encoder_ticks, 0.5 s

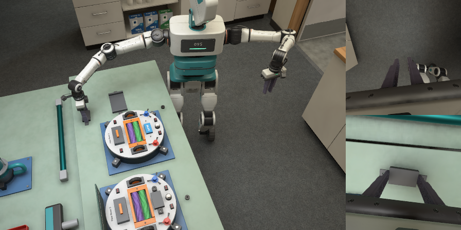R joints 59 78 -68 46 -88 79 -134, 359 -719 17, 0 0 -100, -98 -19 0, 81. L joints 112 78 -96 110 100 -103 52, 382 399 208, 0 0 -100, 32 -95 0, 25. Torso joints 363. Base. Camera 1573 -201 1440, -64 2 -77, 4 100 -1
2717,2936,1270,2574,1044,2951,522,81,3319,2939,956,3303,3182,877,2637,25,363,0,0,2048

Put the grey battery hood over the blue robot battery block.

2750,2953,1282,2597,1021,2992,531,71,3319,2939,956,3303,3182,877,2637,25,363,0,0,2048
